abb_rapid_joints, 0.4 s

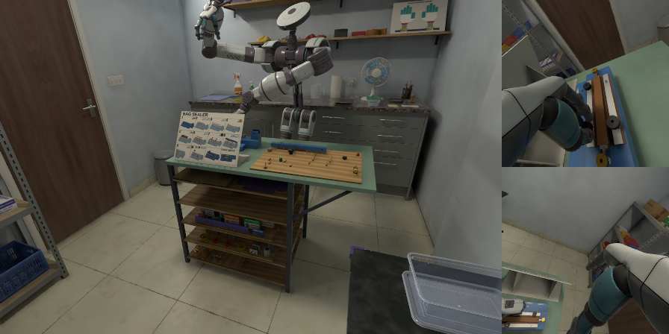R joints 113 47 -57 104 -104 106 -131, 649 -221 1495, 0 0 -100, 100 0 0, 119, tips 21 -14 152, 30 130 154, 6 130 155. L joints 102 29 -116 101 57 -33 42, 657 -59 916, 0 1 -100, -63 78 0, 14, tips 21 -41 153, 34 -74 155, 9 -76 154. Torso joints 545. Base. Camera 1834 1043 1395, -70 -58 -41, -63 78 -4
T_ROB_R: MoveAbsJ [113.1,47.4,-57.0,103.9,-104.4,106.2,-130.6], vmax, fine, tool0;
T_ROB_R: g_MoveTo 119.0;
T_ROB_R: Set_thumb [21.3,-13.6,151.9];
T_ROB_R: Set_index [30.0,129.6,153.6];
T_ROB_R: Set_middle [5.7,130.3,154.5];
T_ROB_L: MoveAbsJ [101.6,28.6,-116.4,101.4,56.6,-32.6,42.1], vmax, fine, tool0;
T_ROB_L: g_MoveTo 13.6;
T_ROB_L: Set_thumb [21.2,-40.8,152.9];
T_ROB_L: Set_index [33.8,-73.8,154.9];
T_ROB_L: Set_middle [9.1,-75.7,154.0];
Set_torso [544.6];
Set_base [0.0,0.0,0.0];

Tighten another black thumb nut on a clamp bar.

T_ROB_R: MoveAbsJ [113.0,47.4,-57.0,103.9,-104.4,106.2,-130.7], vmax, fine, tool0;
T_ROB_R: Set_thumb [21.2,-13.5,151.9];
T_ROB_L: MoveAbsJ [95.1,28.0,-108.2,105.5,39.6,-56.3,75.0], vmax, fine, tool0;
T_ROB_L: g_MoveTo 16.0;
T_ROB_L: Set_thumb [21.8,-39.8,152.9];
T_ROB_L: Set_index [33.8,-74.8,154.9];
T_ROB_L: Set_middle [9.1,-77.1,154.2];
